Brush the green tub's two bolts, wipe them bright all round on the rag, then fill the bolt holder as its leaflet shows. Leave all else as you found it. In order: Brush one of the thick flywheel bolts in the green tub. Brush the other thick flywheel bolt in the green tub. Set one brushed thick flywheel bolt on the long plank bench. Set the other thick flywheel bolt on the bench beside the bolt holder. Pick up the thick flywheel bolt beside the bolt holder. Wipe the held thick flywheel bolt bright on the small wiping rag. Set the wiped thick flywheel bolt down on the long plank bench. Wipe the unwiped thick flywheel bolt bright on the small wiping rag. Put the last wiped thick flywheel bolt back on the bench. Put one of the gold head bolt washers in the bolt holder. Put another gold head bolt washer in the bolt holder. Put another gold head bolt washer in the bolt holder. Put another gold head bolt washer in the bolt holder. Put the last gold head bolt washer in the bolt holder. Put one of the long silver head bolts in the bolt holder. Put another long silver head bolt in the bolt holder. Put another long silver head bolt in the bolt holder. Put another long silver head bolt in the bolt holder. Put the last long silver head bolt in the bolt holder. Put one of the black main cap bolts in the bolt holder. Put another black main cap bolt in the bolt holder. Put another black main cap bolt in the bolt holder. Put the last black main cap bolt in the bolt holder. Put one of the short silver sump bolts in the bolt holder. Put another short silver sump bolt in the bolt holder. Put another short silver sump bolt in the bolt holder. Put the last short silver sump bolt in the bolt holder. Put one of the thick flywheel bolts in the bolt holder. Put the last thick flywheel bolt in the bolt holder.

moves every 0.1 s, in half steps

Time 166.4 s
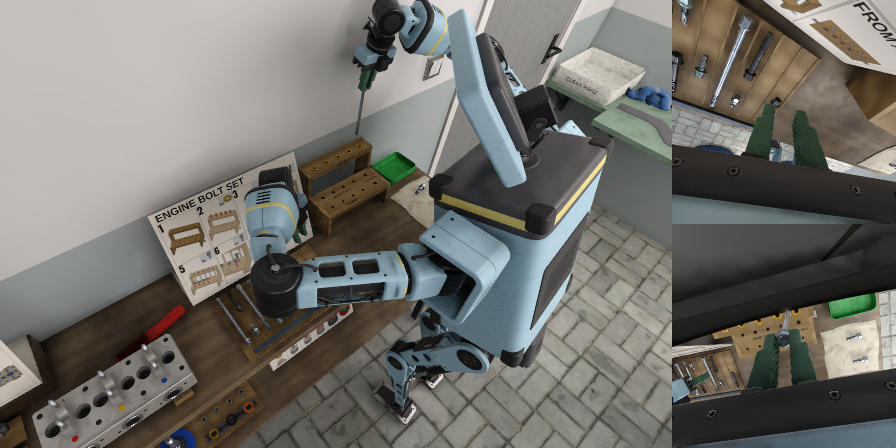C550 R530650506486598512577503564013e609625510 L488722416524597497553490584021e484661343

R503512525506496493500 L460586442510540533500e512514446
R502508510 L464580447509538531500
R501500502502500499500 L470562458507532525500
L480542469504522518500
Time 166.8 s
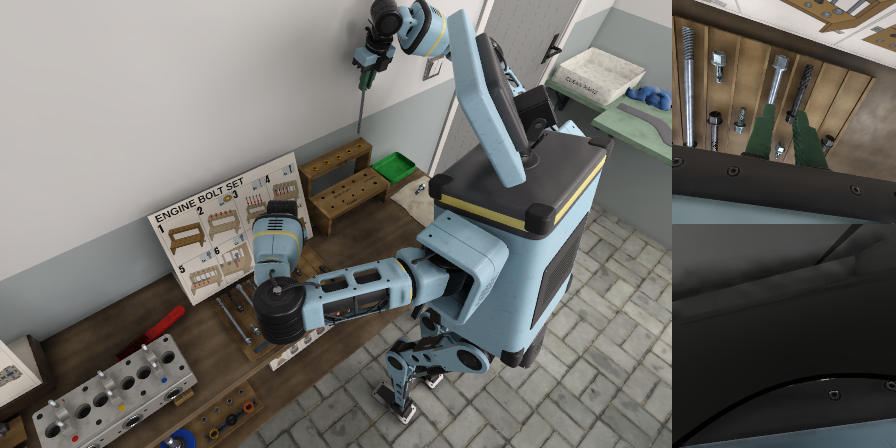C550 R530651508487598514576500565013e609625511 L481738405503600499574498567021e487665332

L489524483503512509500
hold
L500502500
hold
hold
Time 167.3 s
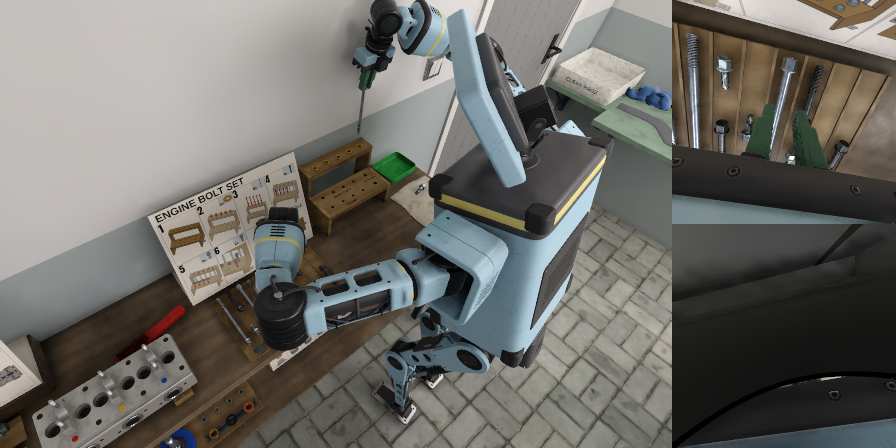C550 R530651508487598514576500565013e609625510 L480740403500600500577500564021e488665329

R503510497 L496508501
R506522493498500501500 L491518503
R507532491 L489528504499500503500
R509536490498500501500 L491530503
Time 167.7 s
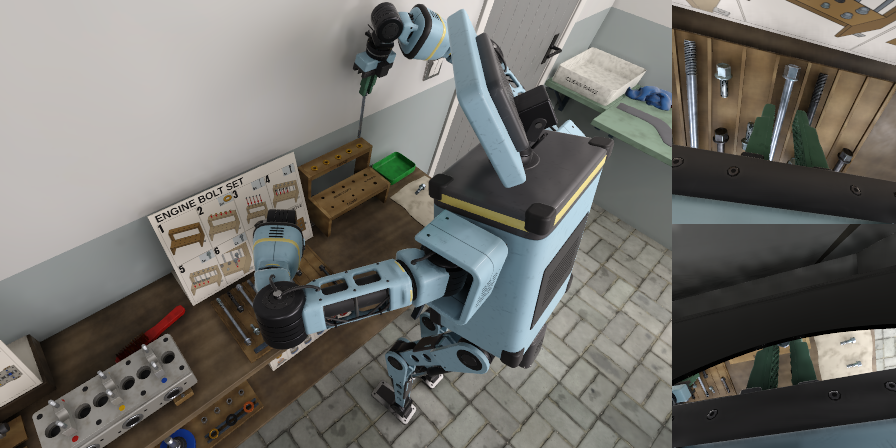C550 R531656507487598514576501565013e610628513 L478744404500600500577500564021e487667331

R508532493498500501500 L496526501500498500500
R505522496 L500520500
R501510497 L500510500
hold
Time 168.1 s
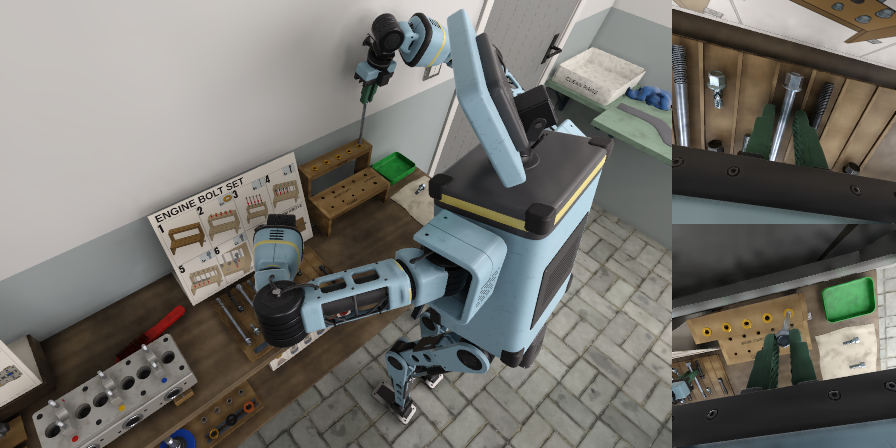C550 R532661506487598513576502565013e612631515 L478748404500600500576500565021e487668332

hold
R500508500
R500514500
R500516500
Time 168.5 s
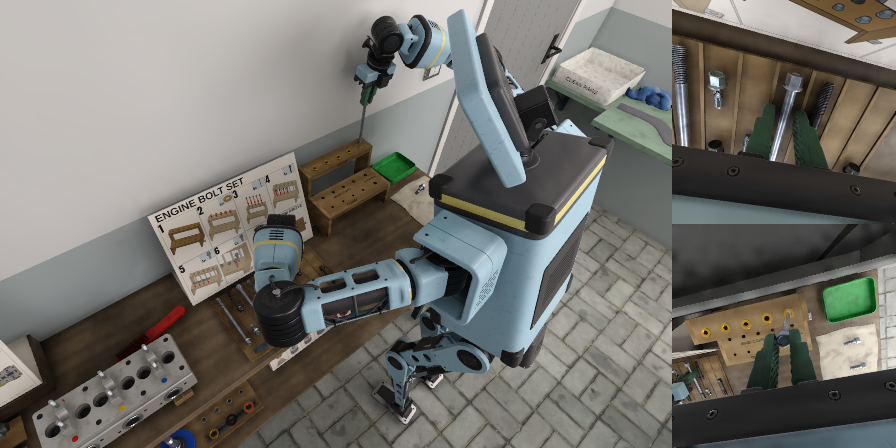C550 R532663506487598513576502565013e612631515 L478748404500600500576500565021e487668332

R500514500
hold
hold
hold
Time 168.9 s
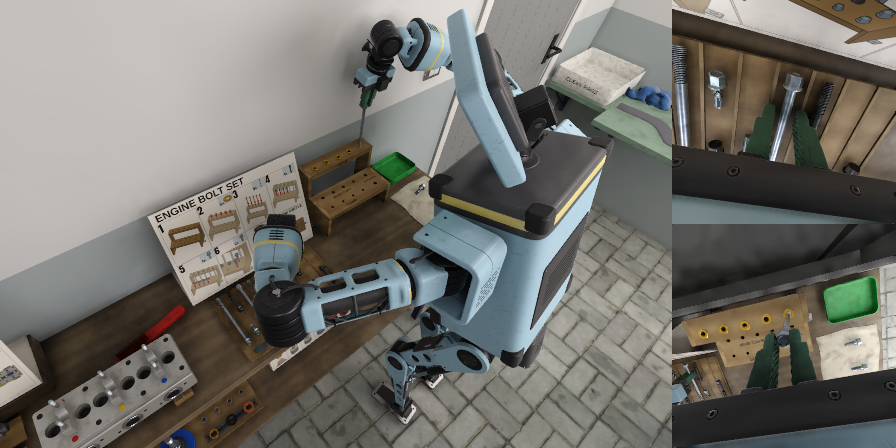C550 R532665506487598513576502565013e612632516 L478748404500600500576500565021e487668332

R500514500e505500502 L500500500500500500479
R500532500
R500552500
R500566500
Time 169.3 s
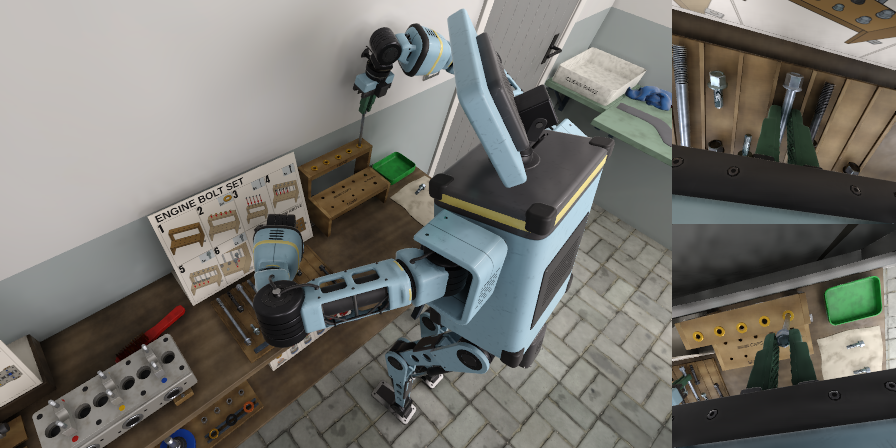C550 R532671506487598513576502565013e613635517 L478748404500600500576500565009e487668332

R500570500
R500570500 L500498500
R500570500e503530509 L500486500
R500570500e505528509 L501468502503502501500
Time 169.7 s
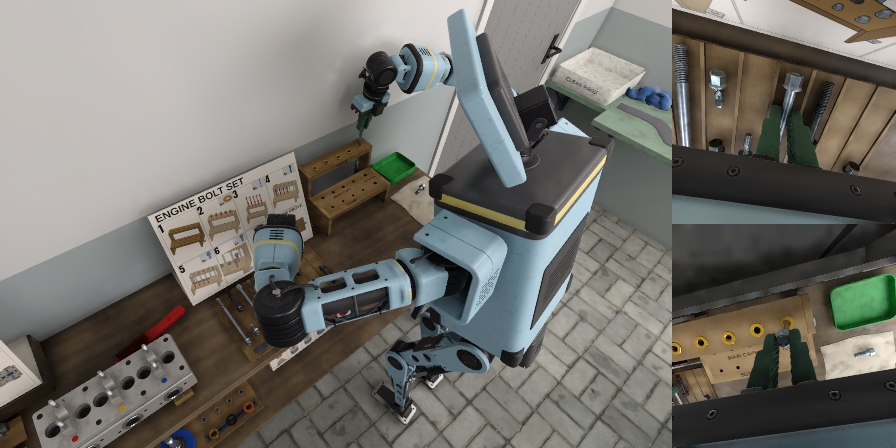C550 R532687506487598513576502565013e613643520 L478747404500600500576500565009e487668332

R500568500 L509444514507508502500
R502564499 L519426527513516502500
R500544500 L529418551525528504500
R500528500 L544422569536538504500e503482490
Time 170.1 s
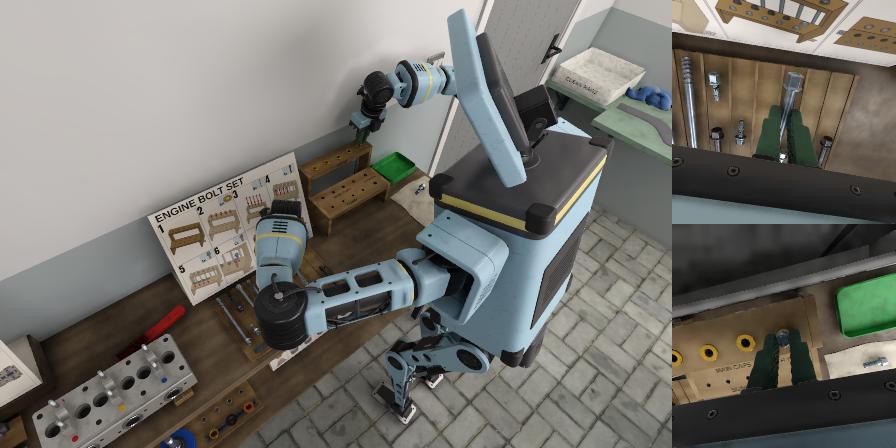C550 R532700506487598513576502565013e614649521 L482732411498599511584495555009e488664329

R500514500 L552424579540542505500e501482496
R500506500500500500512 L552424579542542504500e499486498
L550422580542544504500e498492501
R500500500 L552420579543544506500e497494510
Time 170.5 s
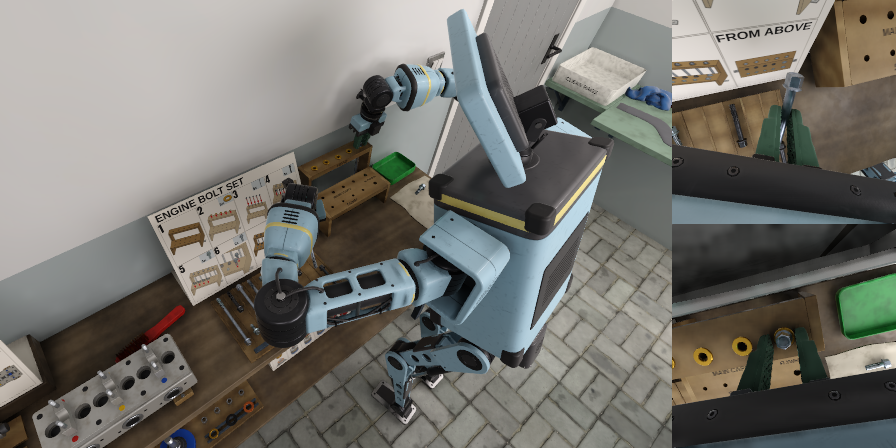C550 R532702506487598513576502565025e614651522 L493716428504591541597487522009e488661329

R499480498 L554420578543542506500e495492515
R497468492496498501505 L555422576542542504500
R481450466484486508500 L552424573540542505500
R467438438472476517500 L547430566537538503500
